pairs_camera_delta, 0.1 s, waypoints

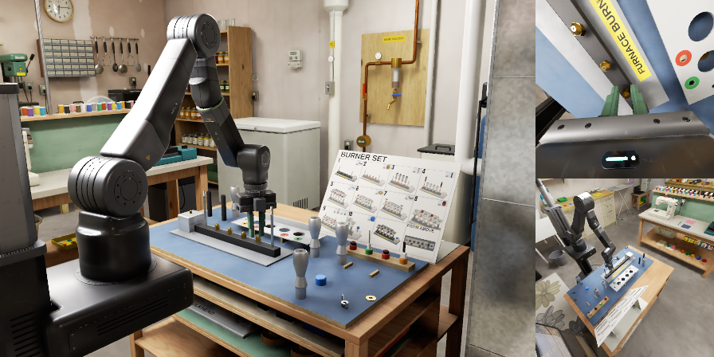R -33 159 1328, 2 97 22, 94 -9 33, 19. Base. Camera 524, -2 -97 -22

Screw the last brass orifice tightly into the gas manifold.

position x=+0 y=+1 z=-7 rotation rx=+0.2 ry=+0.2 rz=+0.0 | base forward=+0 left=+0 turn_left=+0.0
